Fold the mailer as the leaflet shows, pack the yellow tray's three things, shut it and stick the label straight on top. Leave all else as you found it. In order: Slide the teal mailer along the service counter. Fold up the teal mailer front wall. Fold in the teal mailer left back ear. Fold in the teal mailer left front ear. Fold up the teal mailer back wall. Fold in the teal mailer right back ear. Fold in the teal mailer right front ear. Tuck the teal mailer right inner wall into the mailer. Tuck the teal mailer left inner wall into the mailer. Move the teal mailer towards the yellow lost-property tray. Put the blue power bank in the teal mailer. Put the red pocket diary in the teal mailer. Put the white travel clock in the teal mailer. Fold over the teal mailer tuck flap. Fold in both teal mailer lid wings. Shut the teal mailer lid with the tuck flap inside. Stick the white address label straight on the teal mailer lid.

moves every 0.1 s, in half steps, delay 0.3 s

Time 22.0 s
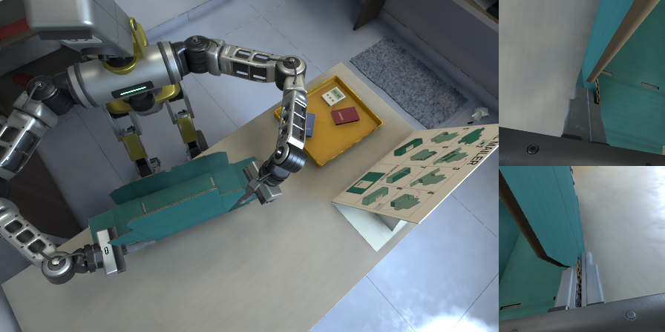C568 R447698279586534537539501408003e343676305 L502699310449580467446500584000e542663400

L452500486499434504500
L459500476495436505500
L464500467491436504500
L473500455484434504500e468478431
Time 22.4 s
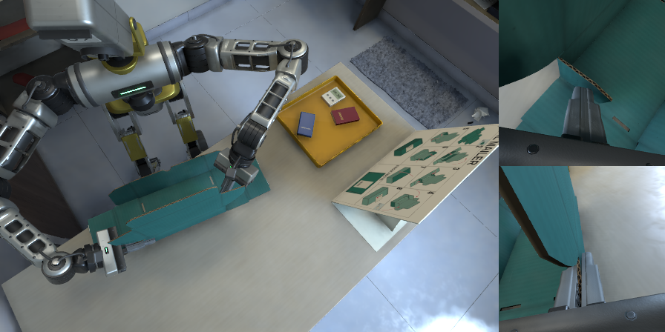C568 R446698279586535537539501408003e343676305 L491699311468581451416501555000e541656402

L481500443479432502500
L489498451480450503500
L497498474489476501500
hold
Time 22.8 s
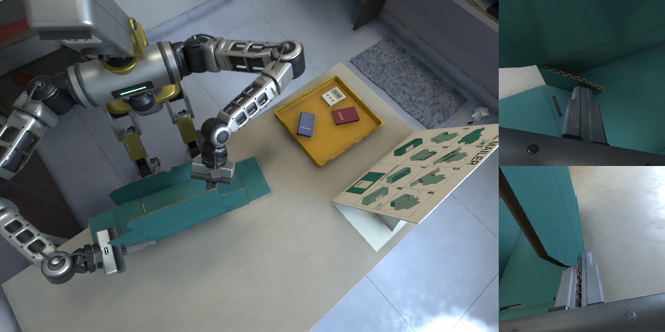C568 R446698279587535536538501408003e343676305 L482699302499575434400501503000e533648386

L503500497
hold
L501500498
L497490510510504501500
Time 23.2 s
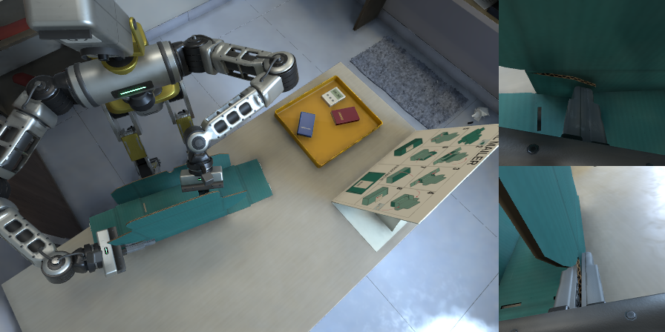C568 R447698279587535536538501407003e343676305 L481699297510571430401500486000e530648382

L493474525525510501500
L488456549541518501500e498478514
L485442575560524502500e494478507
L491448597557522504500
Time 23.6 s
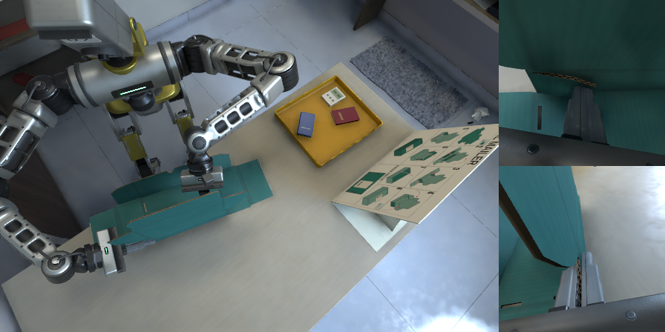C568 R447698279587535536538501407003e343676305 L481698298509573432401500487000e530647382

L503472613539512503500
L516498621523504500500
L517512621515500500500
L514522618509500498500
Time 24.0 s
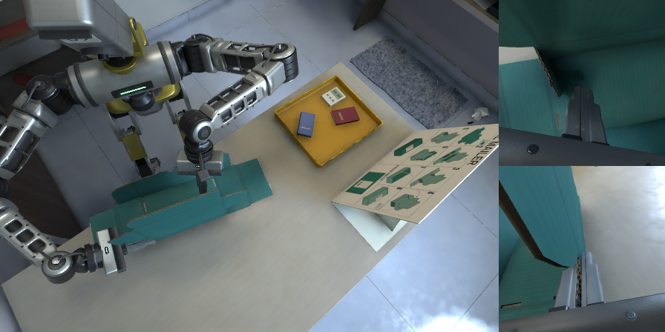C568 R447698279587535536538501408003e343676305 L479687313499593462400500502000e530642385

L510530617e530522585
L512552580
L518580524
L529576479
